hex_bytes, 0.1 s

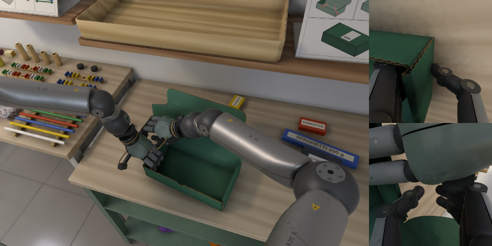R -155 660 541, -67 63 40, -57 -78 26, 17, tips 0 -19 145, 23 16 146, 0 16 147, -23 16 147. L -159 739 473, 30 96 -1, -82 26 51, 4, tips 0 8 142, 23 -15 145, 0 -14 145, -23 -13 146. Base. Camera 763, -4 75 66, 100 6 0

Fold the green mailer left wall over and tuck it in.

7F97CB824800800800DD18008008008008008008008008008008008008047FB7FC800800800FFF80081A81B8007F380D8007E68028007E6801800800800
